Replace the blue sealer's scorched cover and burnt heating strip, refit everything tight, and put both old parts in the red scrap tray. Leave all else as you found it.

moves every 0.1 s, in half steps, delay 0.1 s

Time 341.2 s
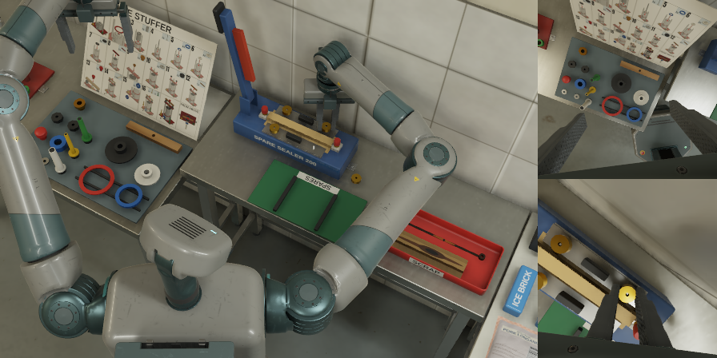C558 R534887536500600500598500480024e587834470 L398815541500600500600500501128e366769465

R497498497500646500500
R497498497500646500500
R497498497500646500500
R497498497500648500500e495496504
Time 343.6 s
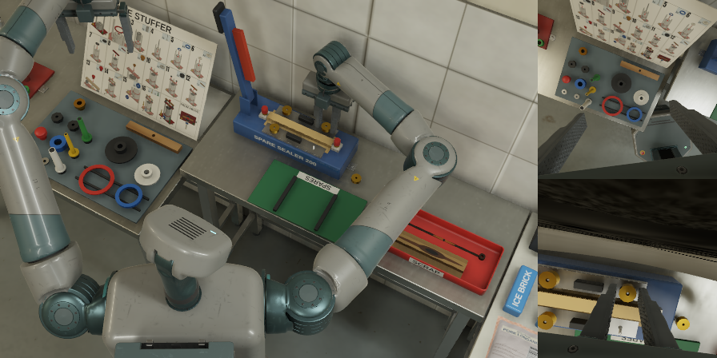C558 R534887536500600500596500472033e587833470 L398815541500600500600500501128e367769465

R499498498500354500500
R497498499500362500500
R499498498500400500500
R499498498500442500500
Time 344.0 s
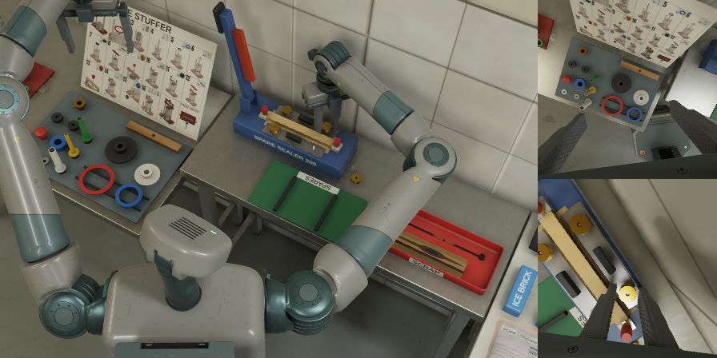C558 R534887536500600500589500546033e586834470 L398815541500600500600500501128e367769465

hold
hold
hold
hold
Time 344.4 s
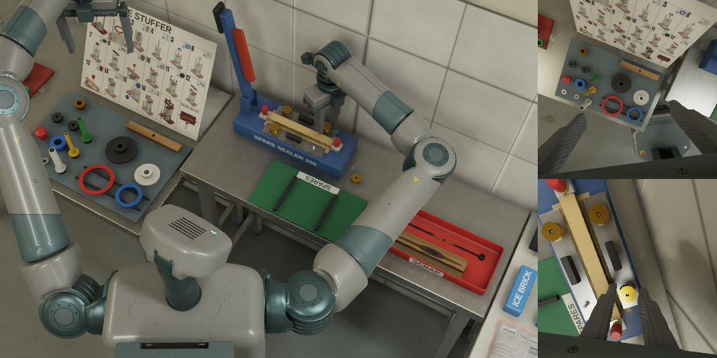C558 R534887536500600500584501555033e586834470 L398815541500600500600500501128e367769465

R499498498500546500483e495492504
R499498498500592500500
R499496498500630500500
R499496498500642500500
R497496497500646500492
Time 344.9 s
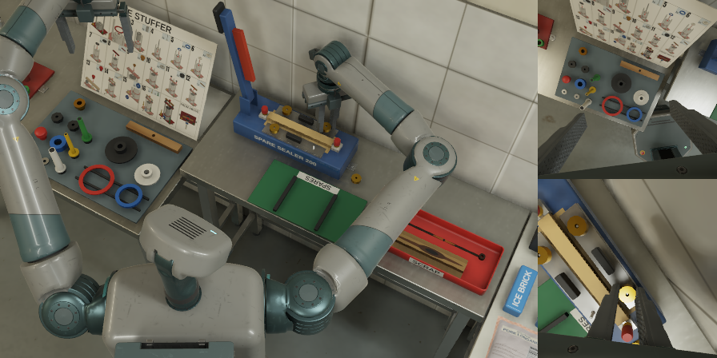C558 R534887536500600500600500510024e587833470 L398815541500600500600500501128e366769465

R497496497500646500500
R497496497500646500500
R497496497500646500500
R497496497500646500500
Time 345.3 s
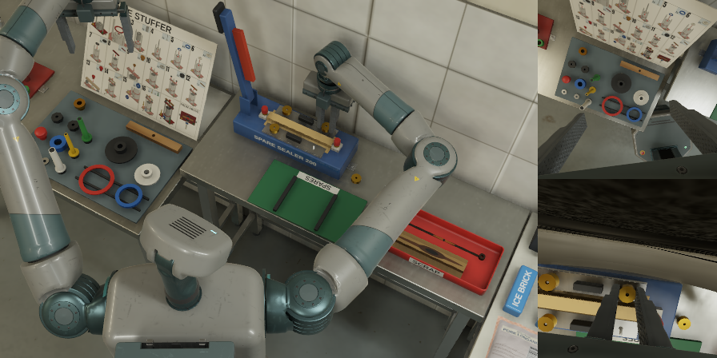C558 R534887536500600500576500434024e587834470 L398815542500600500600500501128e367769465

R497496497500646500500e495496504
R497496497500646500500
R497496499500646500500
R497496499500648500500
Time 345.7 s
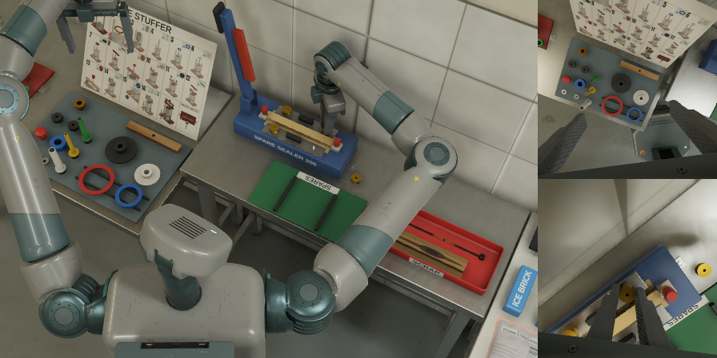C558 R534887536500600500504500400024e587833470 L398815542500600500600500501128e366769465

R497496499500648500500
R497496499500648500500e493492505
R497496499500632500500
R497496499500556500500
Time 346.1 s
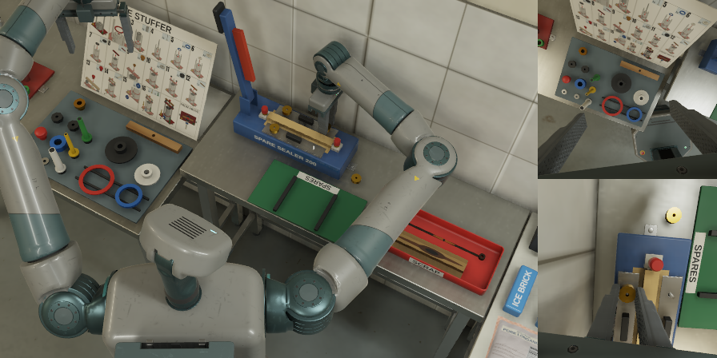C558 R534887536500600500430500429024e587832470 L398815541500600500600500501128e366769465

R497496499500468500510
R497496499500398500509
R497498499500366500500
R499498498500356500500
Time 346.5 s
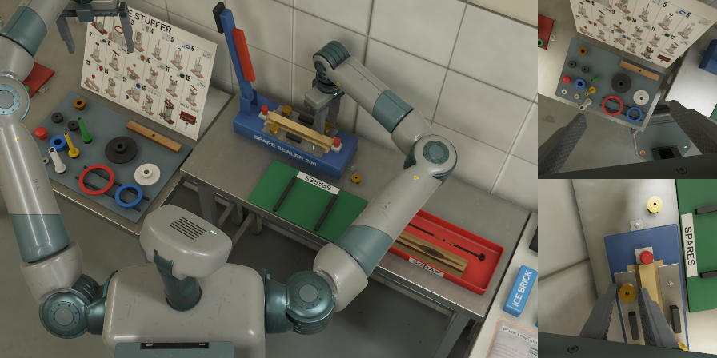C558 R534887536500600500439500420033e586833470 L398815541500600500600500501128e367769465

R499498498500354500500
R499498498500354500500
R499498498500354500500e495498504
R499498498500352500500
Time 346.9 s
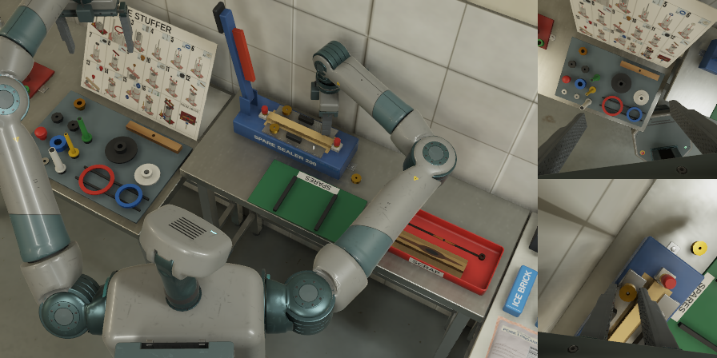C558 R534887536500600500516500401033e586833470 L398815541500600500600500501128e367769465

R499496498500352500500
R498498496500354500500
R498498496500354500500
R499498498500354500500
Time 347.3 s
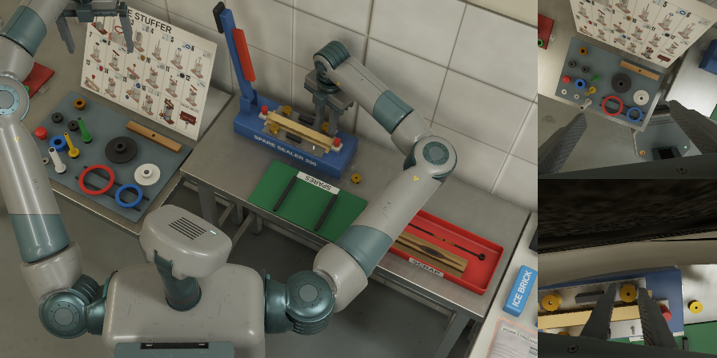C558 R534887536500600500583500444033e587833470 L398815541500600500600500501128e367769465

R499498498500354500500
R499498498500354500500
R499498498500368500500e495500504
R499498498500444500500
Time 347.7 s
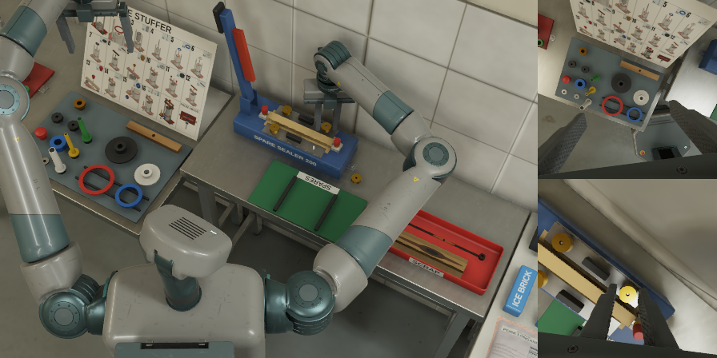C558 R534887536499600500598501522033e586834470 L398815542500600500600500501128e367769465

R499498498502532499483
R498498496502602499500
R498498496500634500500
R498498496500644500500
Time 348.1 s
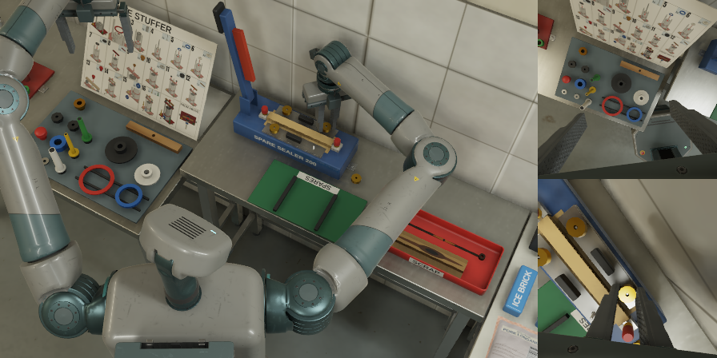C558 R534887536500600500600500510025e587834470 L398815542500600500600500501128e366769465

R498498496498646501500e495498504
R497498497500646500500
R497498497500646500500
R497498497500646500500
